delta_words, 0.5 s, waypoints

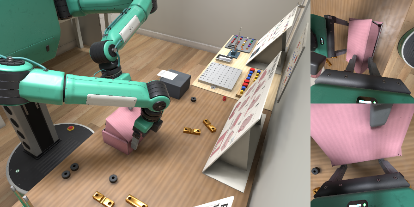R -31 593 545, -21 97 13, 52 0 85, 100. L -99 523 630, 30 94 -19, -80 35 49, 37. Base. Camera 632, 1 63 78, 100 -2 0

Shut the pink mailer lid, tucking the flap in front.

R left 1 away 1 tipaway 0 L left 5 down 20 away 3 tipaway 0 close 2
